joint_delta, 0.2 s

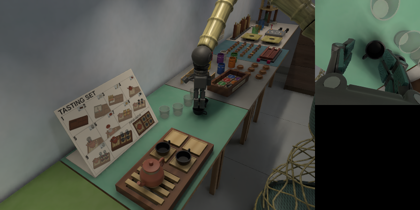R joints 129 33 37 118 -70 -51 62, 640 -156 839, 0 1 -100, 1 -100 -1, 65. Torso joints 550. Camera 679 811 1460, 14 -82 -56, -99 -14 -4

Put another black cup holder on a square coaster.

R501512478505484506523500
